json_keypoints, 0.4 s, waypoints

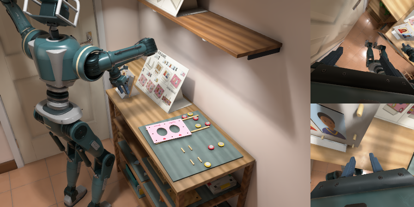R 337 -162 891, 27 -21 -94, 1 -97 22, 42. L 338 336 1323, 0 0 -100, 0 -100 0, 110. Base. Camera -857 -1281 1879, 67 49 -55, 59 -81 -1
{"right": {"points": [304.1, -136.8, 1003.4, 336.1, -132.1, 883.8, 337.1, -192.5, 897.7]}, "left": {"points": [338.0, 336.4, 1442.9, 338.1, 271.2, 1323.0, 338.0, 401.2, 1322.8]}, "base": [0.0, 0.0, 0.000]}

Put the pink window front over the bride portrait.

{"right": {"points": [319.0, -286.4, 1004.5, 315.0, -265.2, 882.4, 339.2, -322.1, 887.5]}, "left": {"points": [337.9, 335.9, 1443.1, 338.0, 270.9, 1323.1, 337.9, 400.9, 1323.1]}}
